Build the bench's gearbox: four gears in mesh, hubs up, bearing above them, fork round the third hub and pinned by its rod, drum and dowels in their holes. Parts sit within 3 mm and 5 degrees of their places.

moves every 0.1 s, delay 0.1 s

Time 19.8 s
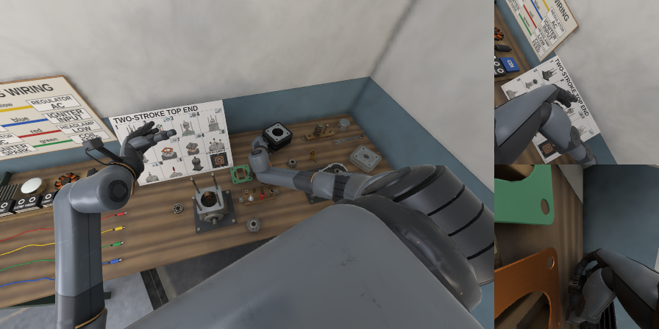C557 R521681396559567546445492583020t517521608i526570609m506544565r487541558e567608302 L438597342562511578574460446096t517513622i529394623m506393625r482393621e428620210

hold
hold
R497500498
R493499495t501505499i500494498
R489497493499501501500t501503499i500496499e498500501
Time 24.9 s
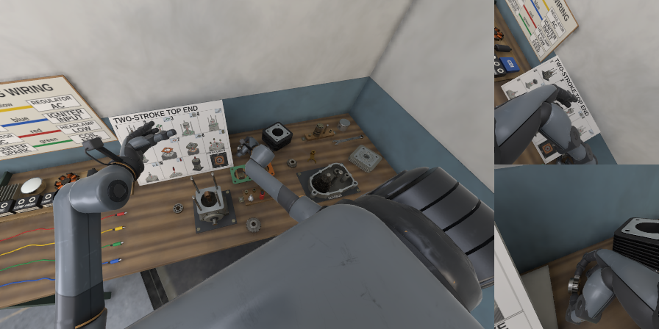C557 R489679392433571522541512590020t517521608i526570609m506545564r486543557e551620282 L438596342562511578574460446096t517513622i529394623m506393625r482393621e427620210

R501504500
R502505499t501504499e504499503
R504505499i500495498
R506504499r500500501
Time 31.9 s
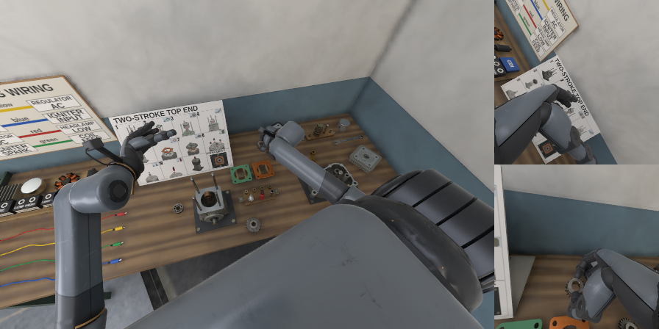C557 R515656381456590500516508598013t516526608i526565609m506545564r486543556e583610281 L438597342562511577574460446096t517513622i529394623m506393625r482393621e427620210

R534486484499486501500
R535488484500486500500
R535490485500486500500
R534491485499486500500
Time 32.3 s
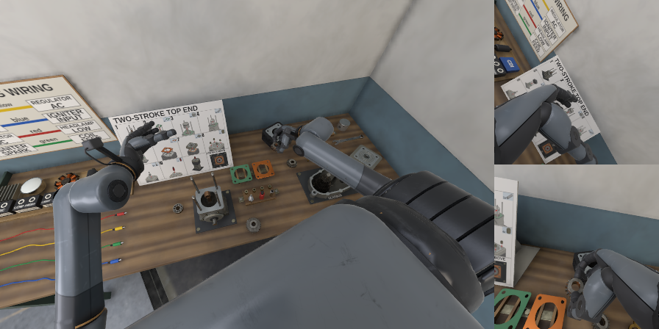C557 R530651374456590491495508600013t516526608i526565609m506545564r486543556e600596277 L438596342562511577574460446096t517513622i529394623m506393625r482393621e427620210

R534491485499486500500
R535492485499486500500
R535493484500486500500
R535494483500486500500
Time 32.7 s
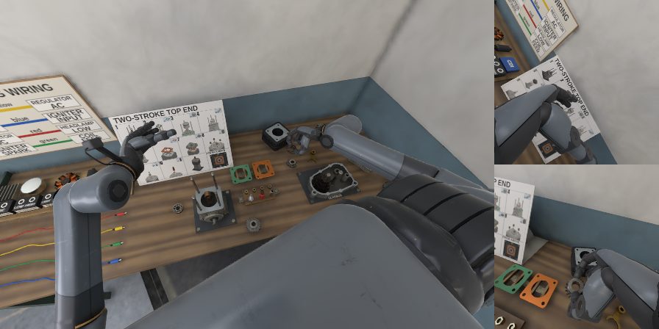C557 R546647367460590481474508596013t516526608i526565609m506545564r486543556e611579275 L438596342562511578574460446096t517513622i529394623m506393625r482393621e427620210

R536495483499486500500
R536496483499486500500
R535497483499486501500
R536499483499487501500
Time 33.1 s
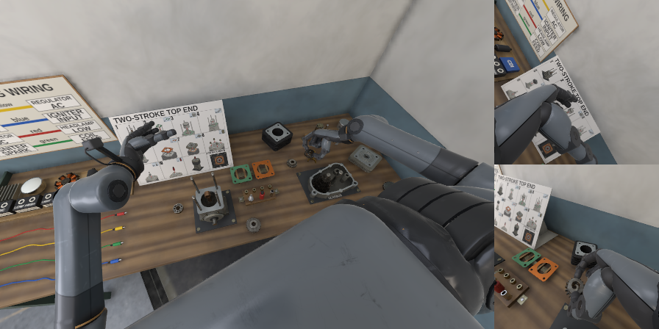C557 R561645360465590474455508589013t516526608i526565609m506545564r486543556e615572270 L438596342562511578574460446096t517513622i529394623m506393625r482393621e427620210

R536500483500487500500
R536503482500488500500e501498494
R534504484499490500500e500499497
R530507486499492500500e499502498
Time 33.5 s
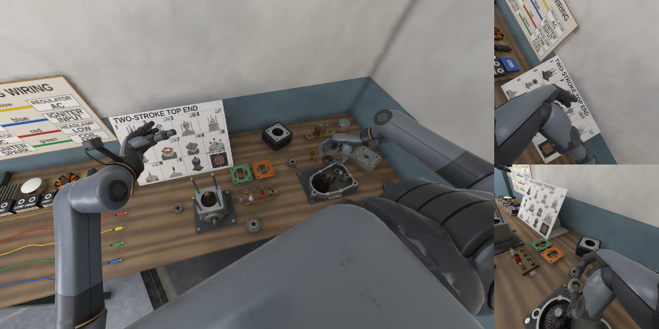C557 R577645352470590468439508579013t516526608i526565609m506545564r486543556e615572266 L438596342562511578574460446096t517513622i529394623m506393625r482393621e427620210

R524509488499493500500
R516510492500495499500
R508508496500497499500
R504506498
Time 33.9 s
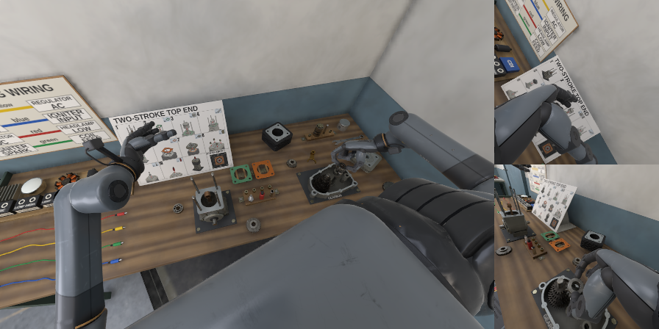C557 R588649347474590465431508572013t516526608i526565609m506545564r486543556e615574266 L438597342562511578574460446096t517513622i529394623m506393625r482393621e427620210

R502504500
hold
hold
hold
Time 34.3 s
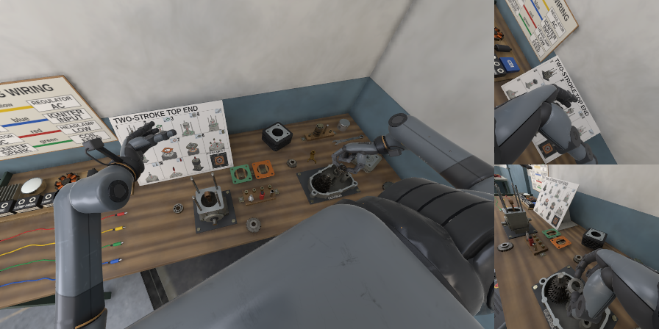C557 R589651347475590464430509571013t516526608i526565609m506545564r486543556e614575267 L438597342562511578574460446096t517513622i529394623m506393625r482393621e427620210

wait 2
R501501499499500498500
R502502499497500496500
R501502500496501495500
R500503500497501495500
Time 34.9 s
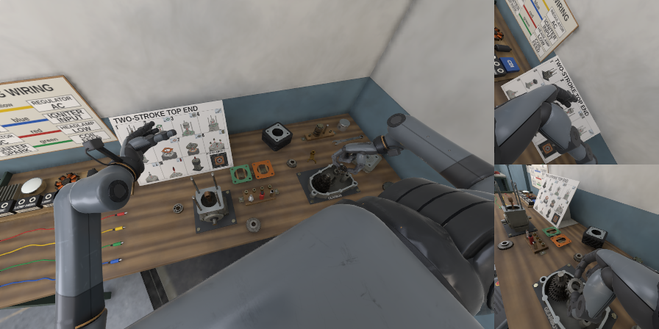C557 R590652346478590462431513571013t516526608i526565609m506545564r486543556e615574267 L438597342562511578574460446096t517513622i529394623m506393625r482393621e427620210

R500506500498501496500
R500509500
R500513500
R500516500
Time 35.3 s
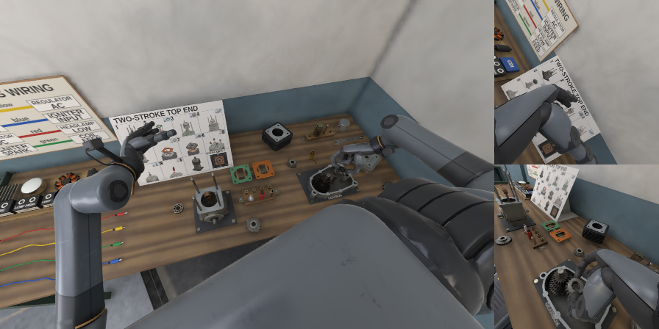C557 R590654346482590459432519571013t516526608i526565609m506545564r486543556e615573269 L438597342562511578574460446096t517513622i529394623m506393625r482393621e428620210

R500524500
R500530500
R501529500
R501524500
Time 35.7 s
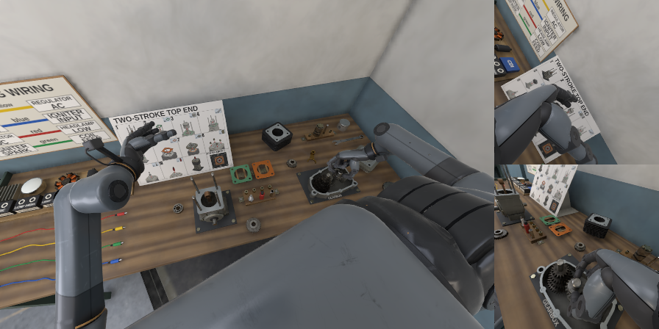C557 R590665346482589459432519571013t516526608i526565609m506545564r486543556e612579271 L438597342562511578574460446096t517513622i529394623m506393625r482393621e427620210

R500518499
R500512499e498504504
R501507500
R501504500t505517492
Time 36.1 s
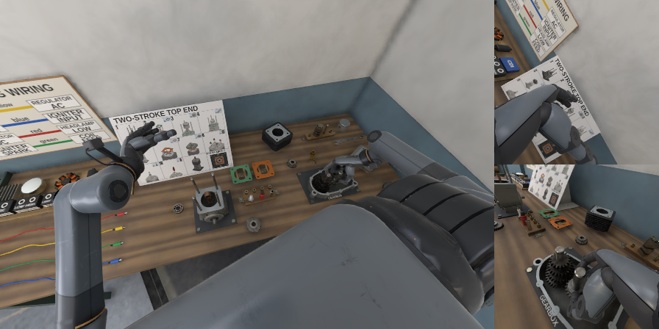C557 R590673346482590459432518571013t516526608i526565609m506545564r486543556e610583274 L438597342562511578574460446096t517513622i529394623m506393625r482393621e427620210

hold
hold
hold
hold
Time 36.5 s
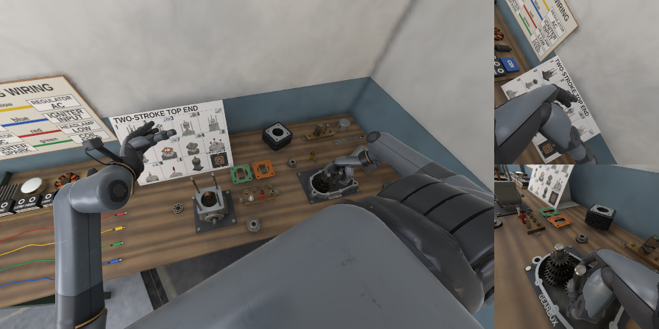C557 R591674346482590460432518571013t517526608i526565609m506545564r486543556e610584274 L438596342562511578574460446096t517513622i529394623m506393625r482393621e428620210

R500500499
R500502499
R500505499
R500507499
